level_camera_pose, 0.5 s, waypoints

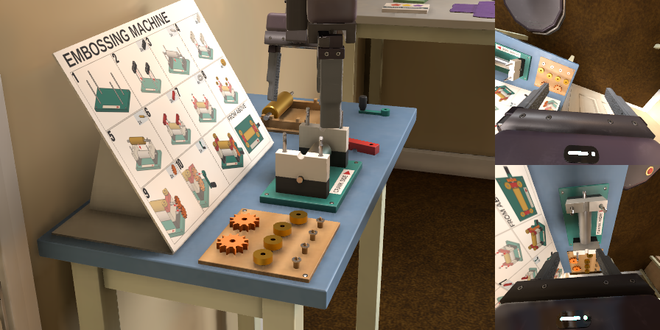R 69 336 1065, -11 95 -30, 94 0 -35, 71. L 82 241 755, 0 100 0, -6 0 -100, 110. Base. Camera 484, -1 39 92, 100 2 0
R517584516489595470594500465071 L520560439500600500494500400110 B500500500

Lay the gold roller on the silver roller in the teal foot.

R514591563495599488594500465052
